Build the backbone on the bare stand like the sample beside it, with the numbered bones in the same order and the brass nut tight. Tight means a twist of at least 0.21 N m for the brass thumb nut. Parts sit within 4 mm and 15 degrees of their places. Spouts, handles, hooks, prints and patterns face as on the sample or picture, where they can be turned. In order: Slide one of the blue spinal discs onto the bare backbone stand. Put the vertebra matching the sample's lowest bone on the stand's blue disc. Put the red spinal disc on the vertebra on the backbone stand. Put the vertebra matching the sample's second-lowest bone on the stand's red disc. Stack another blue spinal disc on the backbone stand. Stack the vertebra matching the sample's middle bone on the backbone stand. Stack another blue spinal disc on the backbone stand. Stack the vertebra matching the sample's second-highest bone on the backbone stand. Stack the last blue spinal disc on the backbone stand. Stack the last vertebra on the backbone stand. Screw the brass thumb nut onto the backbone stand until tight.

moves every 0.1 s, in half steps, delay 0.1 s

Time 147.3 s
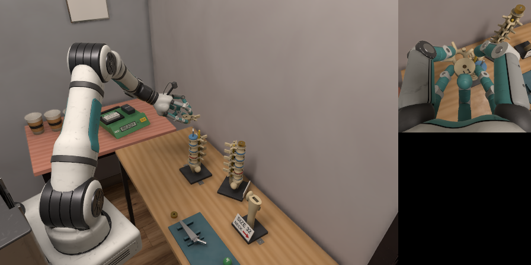C534 R480659524580559511461565435042t500461647i537488647m514523655r512483593l474493655e425565432

hold
hold
Rt500474500i516495501
Rt500473501i518494502
Rt500469499i518494501
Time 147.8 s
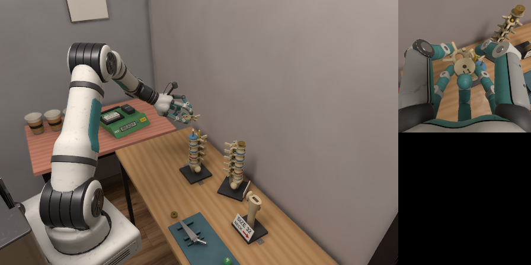C534 R480659524580559511461565435050t500449648i544486648m514523655r512483593l474493655e425565432

Rt500473496i519494500
Rt500477495i519494498
Rt500483496i519494497
Rt500489498i519494496
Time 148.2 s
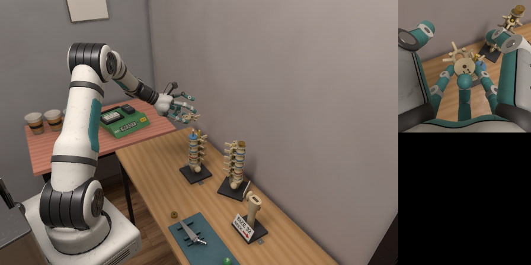C534 R480659524580559511461565435072t500416644i567478648m514523655r512483593l474493655e425565432

Rt500492499i519494495
Rt500492498i516495494
hold
hold
